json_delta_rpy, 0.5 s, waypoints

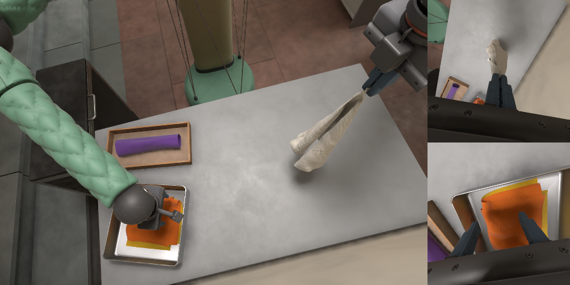R 921 -323 101, -2 1 -100, 96 -29 -2, 70. L 860 162 478, 0 1 -100, 98 19 0, 2. Base. Camera 1028 -109 830, -36 -2 -93, 21 97 -10

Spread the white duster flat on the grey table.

{"right": {"position": {"x": 0.0, "y": 0.0, "z": -0.1}}, "left": {"position": {"x": -0.9, "y": -0.6, "z": 2.1}, "rotation": {"roll": -0.2, "pitch": 0.1, "yaw": -0.3}, "grip": 0.00}}
